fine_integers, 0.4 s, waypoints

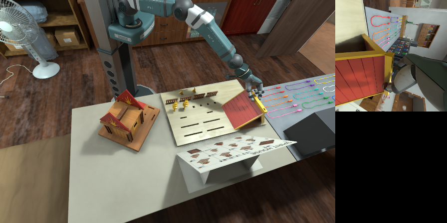R 897 -168 976, 49 -64 -59, 79 61 0, 15, tips 15 26 125, 15 68 125, 6 44 74. Base. Camera 591 -836 1588, -14 53 -84, 93 37 8
89733,-16807,97646,9935,20122,-5089,1484,1512,2616,12453,1494,6829,12518,631,4370,7422,0,0,0

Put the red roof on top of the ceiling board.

89794,-16824,97620,9935,20123,-5090,553,1517,3271,12451,1496,6336,12517,632,4384,7476,15,0,-2
